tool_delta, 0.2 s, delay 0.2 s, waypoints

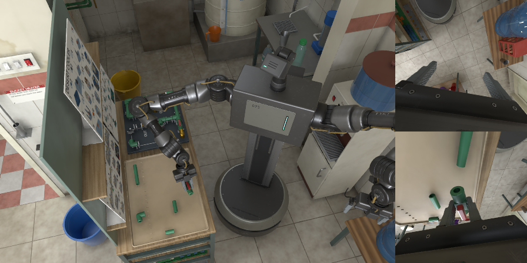R -98 1468 709, 14 93 -35, 93 0 37, 26. L 583 1151 429, 0 100 0, 92 0 -38, 110. Camera 1549, -3 81 59, 100 3 0

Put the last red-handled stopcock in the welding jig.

R602498424500500499488 L501500500500500500500
